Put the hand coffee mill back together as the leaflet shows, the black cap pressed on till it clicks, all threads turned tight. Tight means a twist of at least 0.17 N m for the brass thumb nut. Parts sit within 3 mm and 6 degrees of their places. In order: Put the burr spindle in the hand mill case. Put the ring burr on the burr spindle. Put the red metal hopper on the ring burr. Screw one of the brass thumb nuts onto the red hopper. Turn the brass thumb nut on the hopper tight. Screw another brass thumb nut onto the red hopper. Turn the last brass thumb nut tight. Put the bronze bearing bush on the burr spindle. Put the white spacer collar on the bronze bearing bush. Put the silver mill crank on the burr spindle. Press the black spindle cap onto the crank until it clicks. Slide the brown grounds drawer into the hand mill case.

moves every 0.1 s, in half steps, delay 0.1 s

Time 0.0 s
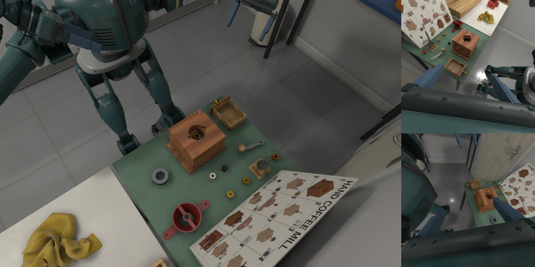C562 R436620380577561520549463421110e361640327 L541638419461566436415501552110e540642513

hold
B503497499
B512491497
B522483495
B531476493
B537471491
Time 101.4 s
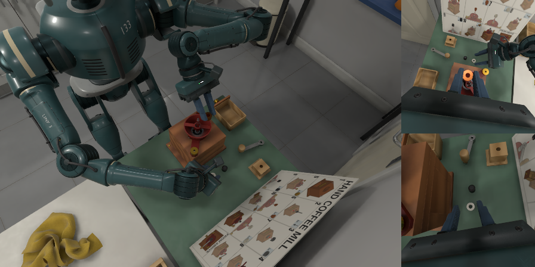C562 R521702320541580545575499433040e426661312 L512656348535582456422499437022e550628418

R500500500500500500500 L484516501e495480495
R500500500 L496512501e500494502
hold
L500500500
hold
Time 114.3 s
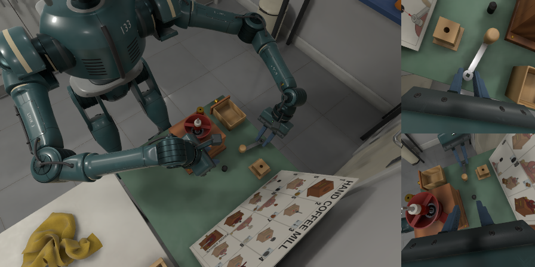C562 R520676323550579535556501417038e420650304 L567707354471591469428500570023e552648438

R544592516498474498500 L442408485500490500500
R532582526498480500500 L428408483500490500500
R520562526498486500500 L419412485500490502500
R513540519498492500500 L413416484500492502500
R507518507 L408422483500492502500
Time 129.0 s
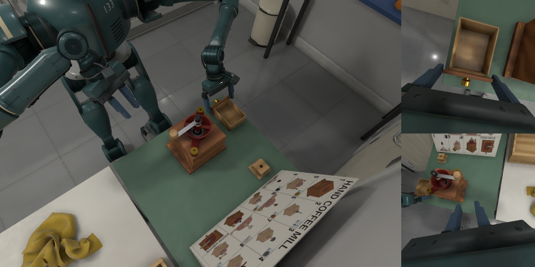C562 R460647344549584476454502411030e378630316 L530707394521594473423500437109e534641481

L500522498
hold
L500500500
L500500502500500500460
L500500500500500500460
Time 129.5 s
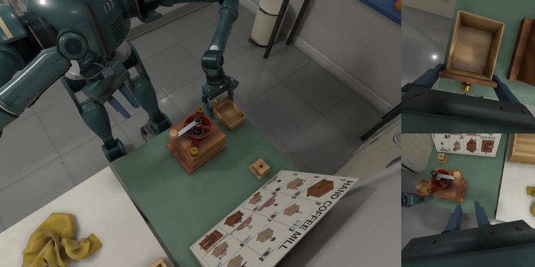C562 R460647344549584476454502411030e378630316 L530711394522594473423500437109e534643480

L500500500500500500460
L500500500500500500490
L500500500500500500490
L500500500500500500490
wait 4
L500478500
L496454501
L486426501498498498500
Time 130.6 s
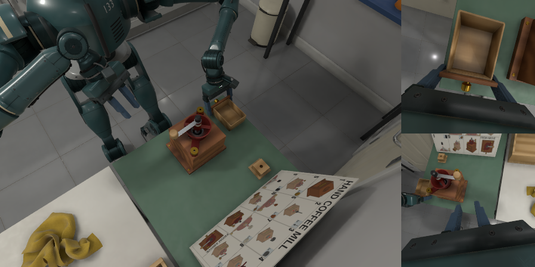C562 R460647344549584476454502411030e378630316 L530709394521594473423500437099e534642480

L471406501
L456398498498498500500
L444398494500498500500
Re500502500 L431402489500498498500e513470453
L419408485498498498500e512464435
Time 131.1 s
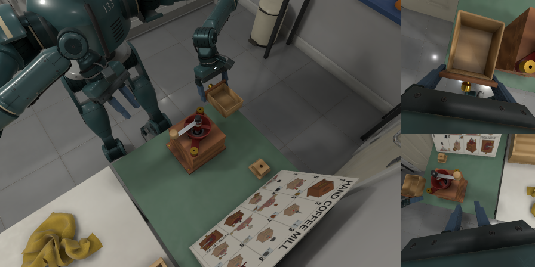C562 R460647344549584476454502411030e378630316 L520685394523593472424500435099e534637479

L410420482e511464419
L403434476500498500500e506460398
L396454471500498500500
L390476466498498500500
L396504467498498500500
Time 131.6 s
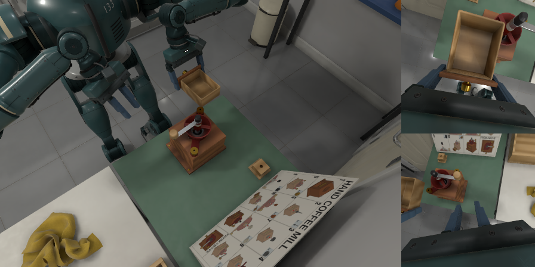C562 R460647344549584476454502411030e378630316 L496665389525593472425500434099e536627455

L406528471498498500500
L421556477498498500500
L434578484498498500500
L454598496498498500500e474550442
Re502500500 L475610506498498500500e484558467
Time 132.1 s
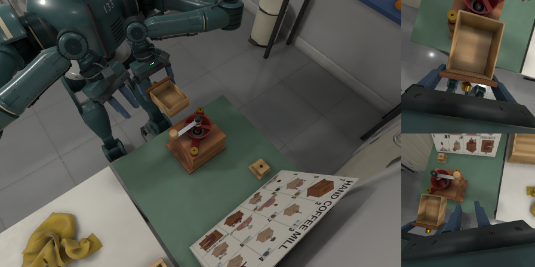C562 R460647344549584476454502411030e378630316 L472676382527592472427500432099e527628424

L495614515496496497500e497564493
L511606520e502562513
L518584522498498498500e508548524
L521562516498496498500e511536526
L520538504e509518520
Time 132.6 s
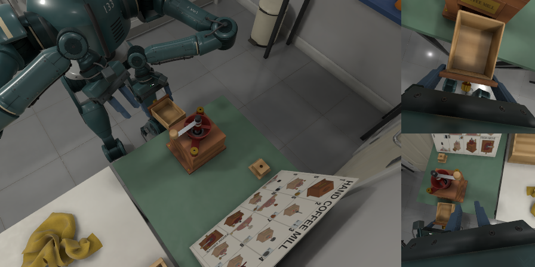C562 R460647344549584476454502411030e378630316 L471704386529591471429500430099e526644423

L518520493e506506513
L510506492e503496505
Le500498500
L500500500498500500500
hold
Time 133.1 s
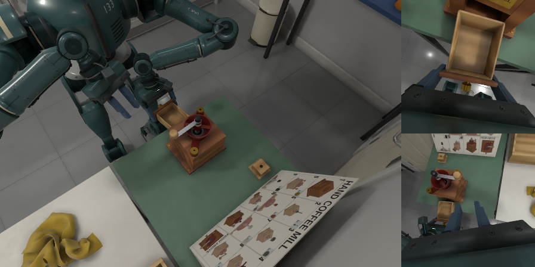C562 R460647344549584476454502411030e378630316 L474710385530591471430500429099e527646426

hold
L500498500
L503498496
L506498491
L506498491498500498500
L505498493
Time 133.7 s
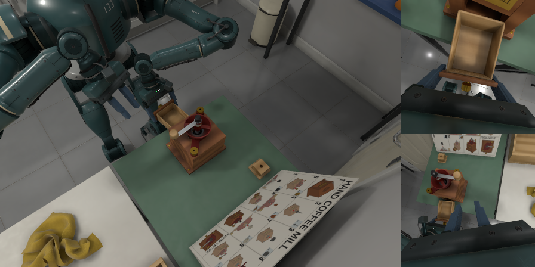C562 R460647344549584476454502411030e378630316 L475710384530591470430500429099e527646426

L505502495
L505504495
L503504496
L503502496
L503500496
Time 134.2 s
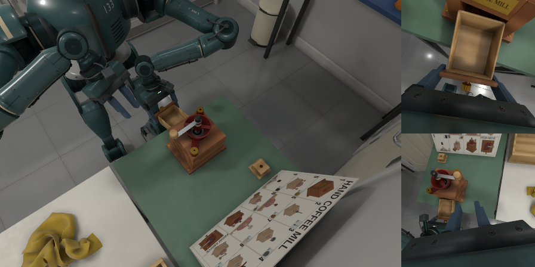C562 R460647344549584476454502411030e378630316 L476710383531590469430500429099e528646426

L503500496
L501500496
L501500494
L499498494
L501498494
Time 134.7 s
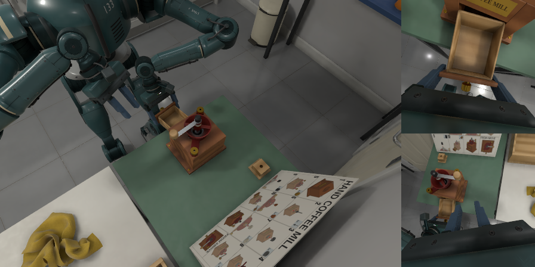C562 R460647344549584476454502411030e378630316 L477711381531590469430500429099e528646426

L503498494
L503498492
L505498493502502500500
L507496495502504502500
L509496496502506502500
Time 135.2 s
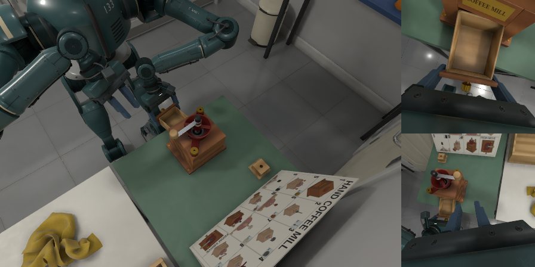C562 R460647344549584476454502411030e378630316 L478710380531590470430500428099e528646426

L509496496504506503500
L509494496504506503500
L509496497502506502500
L507498497502504502500
L502498498
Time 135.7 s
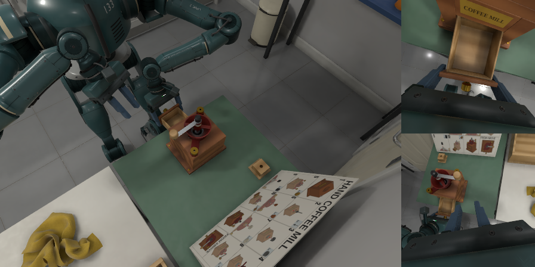C562 R460647344549584476454502411030e378630316 L480709379527592471427500432099e530644430

hold
hold
L508498499504506503500
L515494495505512505500
L520494489505510505500
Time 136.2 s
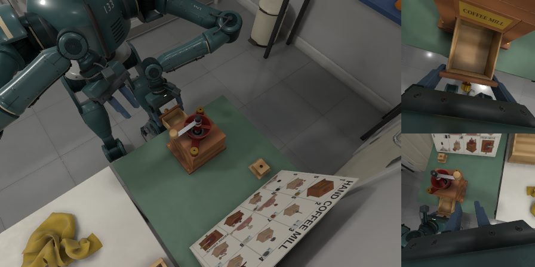C562 R460647344549584476454502411030e378630316 L481709379525593472425500434099e531643432

L521496484504506503500
L520498479e502488502
L521500475e500488498
L521500473
L521500475
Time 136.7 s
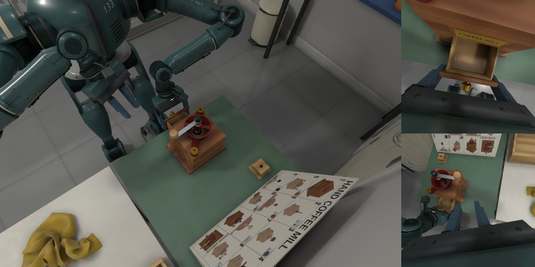C562 R460647344549584476454502411030e378630316 L486708374521594473422500438099e532640434

L520500477
L518502481500500500511
L510502488
hold
hold
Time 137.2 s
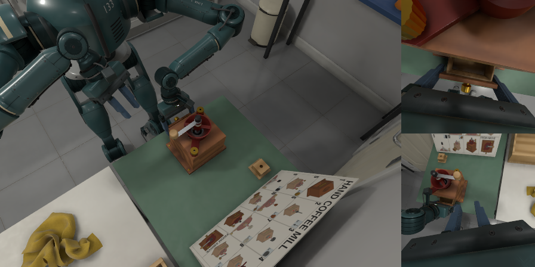C562 R460647344549584476454502411030e378630316 L491708368521594473422500438110e532639434

hold
hold
L490496512
L480492523498498500500
L479490525
L482492523498500502500
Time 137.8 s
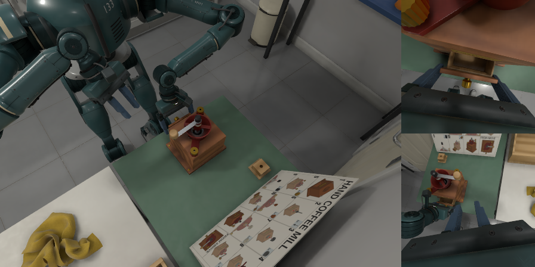C562 R460647344549584476454502411030e378630316 L489707371521594473422499438110e532639434

L490492512494500499500
L497490504493500495460
L500488498491500492500
L503488496491500492500
L508490491
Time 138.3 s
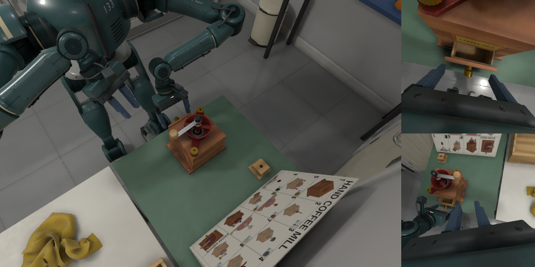C562 R460647344549584476454502411030e378630316 L487705374524591467422498437096e532639436

L513492486
L515492482502498498500e499488494
L514492480e499486492
L514492480e497492493
L513494486e500494500
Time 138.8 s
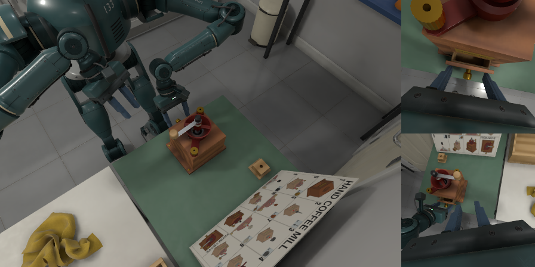C562 R460647344549584476454502411030e378630316 L490702370527590467422500437070e532637434

L508496491
hold
hold
hold
L500500498
L503500496
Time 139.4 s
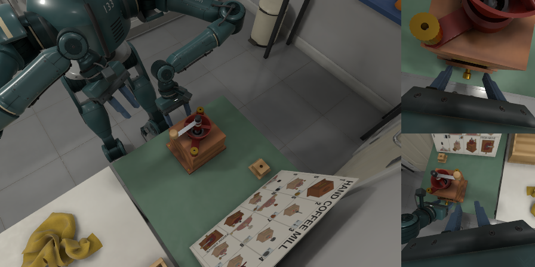C562 R460647344549584476454502411030e378630316 L491701368527591467422500437070e532636434

L505502495
L505502493
L505500493
L505500493500502500500
L507500493
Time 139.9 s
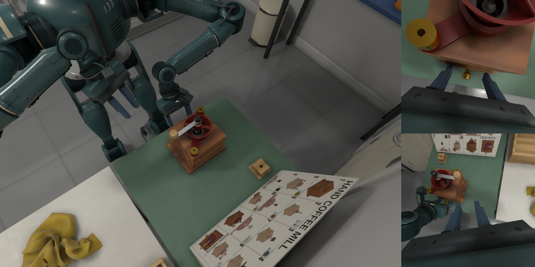C562 R460647344549584476454502411030e378630316 L492702366526591467422500437070e532636434

hold
L500500500
hold
hold
hold
hold
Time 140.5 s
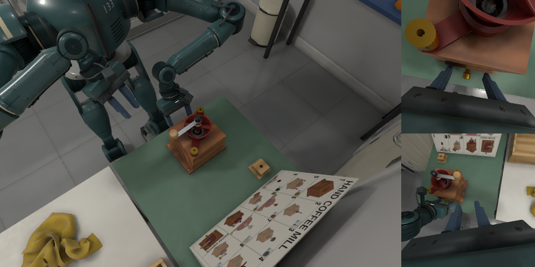C562 R460647344549584476454502411030e378630316 L492702366526591467422500438070e532637434

hold
L489490514
L477476528
L469454537
L469436537
L479426525
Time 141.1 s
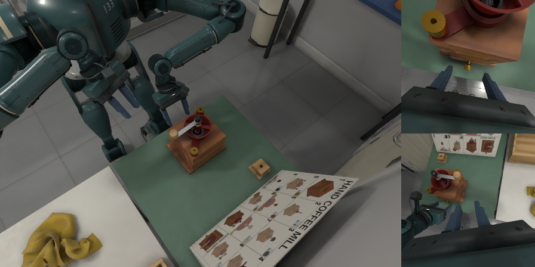C562 R460647344549584476454502411030e378630316 L488696372526590466422500438070e532635435

L492426511e497454504
L498442502
L500462500
L500482500
hold
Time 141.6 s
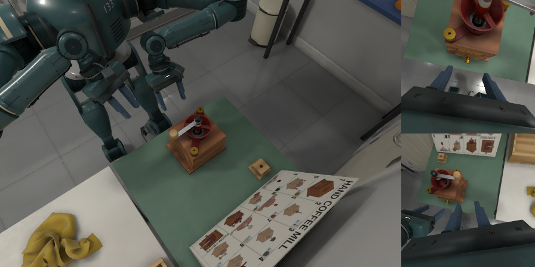C562 R460647344549584476454502411030e378630316 L485680375526590466422500438070e532625436

hold
hold
hold
L500500500
hold
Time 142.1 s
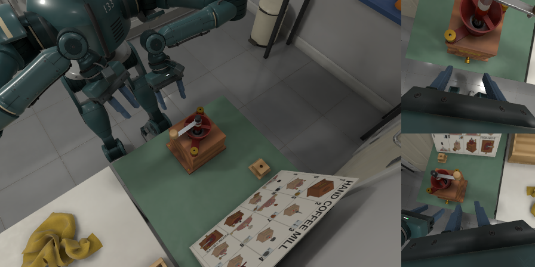C562 R460647344549584476454502411030e378630316 L485679375526590467422500438070e532625436

hold
hold
hold
hold
hold
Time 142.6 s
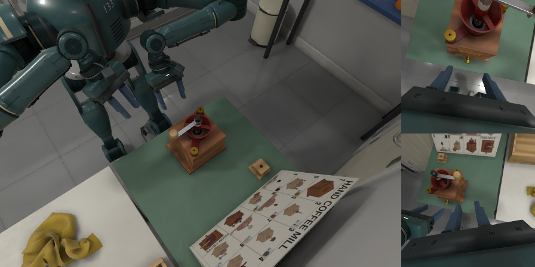C562 R460647344549584476454502411030e378630316 L485679375526590467422500438070e532625436

done
